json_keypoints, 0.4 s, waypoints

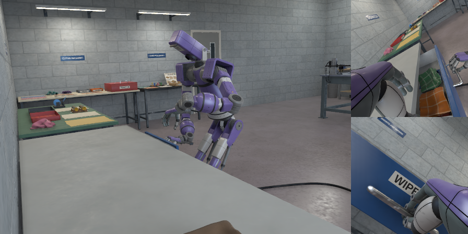R 378 -54 659, 78 0 -63, 63 0 78, 0, tips 16 42 122, 23 50 123, 5 47 123, -13 53 120. L 467 239 891, 8 -22 -97, -34 91 -24, 46, tips 15 -16 124, 21 -77 125, 4 -77 125, -12 -78 122. Base. Camera 1254 1748 1257, -47 -86 -18, -87 48 -5
{"right": {"points": [284.5, -53.3, 734.2, 371.8, -53.7, 651.3, 384.3, -53.6, 666.9], "thumb": [16.1, 41.7, 122.2], "index": [23.1, 50.1, 122.8], "middle": [5.0, 47.3, 122.8], "ring": [-12.7, 52.9, 120.2]}, "left": {"points": [457.8, 265.5, 1007.7, 456.2, 268.9, 883.3, 478.4, 208.8, 898.9], "thumb": [14.7, -16.2, 124.0], "index": [21.0, -77.1, 125.2], "middle": [3.8, -77.2, 124.8], "ring": [-12.4, -78.0, 121.6]}, "base": [0.0, 0.0, 0.000]}

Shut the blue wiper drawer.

{"right": {"points": [296.8, -53.8, 736.9, 385.3, -54.2, 655.3, 397.6, -54.2, 671.0], "thumb": [19.8, 69.3, 107.9], "index": [20.0, 39.0, 117.5], "middle": [4.5, 43.6, 119.8], "ring": [-12.2, 52.1, 119.5]}, "left": {"points": [457.9, 266.0, 1006.8, 456.4, 269.4, 882.4, 478.6, 209.2, 898.0], "thumb": [14.8, -16.8, 124.0], "index": [20.9, -76.4, 125.2], "middle": [3.9, -76.3, 124.8], "ring": [-12.3, -77.2, 121.6]}, "base": [0.6, -0.1, 0.000]}
